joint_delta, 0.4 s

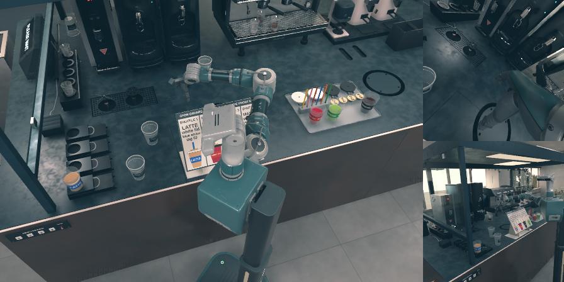R joints 116 72 -119 94 67 -63 59, 584 -437 275, 0 1 -100, 86 -51 0, 96, tips 15 -12 123, 23 106 124, 6 106 126, -10 40 66, -21 39 60. Torso joints 847. Base. Camera -244 569 1438, 35 -54 -77, -84 -55 0

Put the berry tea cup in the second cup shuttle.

R500499500501499499502500t500500500i500500500m500500500r500500500l500500500 B453436357
